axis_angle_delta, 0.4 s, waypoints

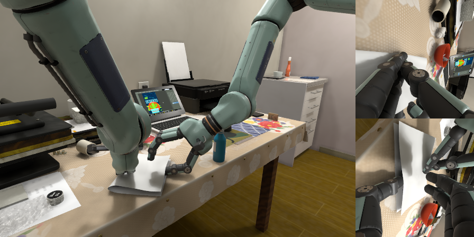R 651 -110 45, 63 44 -64, 53 36 77, 46, tips 0 -36 176, 15 33 178, -15 33 178. L 740 -38 48, 63 -44 -64, 52 -37 77, 0, tips 0 -25 174, 15 -26 191, -15 -27 191. Camera 238 325 362, 60 -75 -29, -78 -63 1

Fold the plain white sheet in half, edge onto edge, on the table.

right position: -2.3 -1.6 2.2; rotation: -0.60 0.80 0.00 6.5; gripper: 8.1; thumb: 0.0 -1.8 0.0; index: 0.0 1.8 0.0; middle: 0.0 1.9 0.0
left position: -0.1 0.1 -0.3; rotation: 0.69 0.72 0.13 0.3; thumb: 0.0 -1.9 -1.3; index: 0.0 1.1 -0.1; middle: 0.0 2.6 -0.5
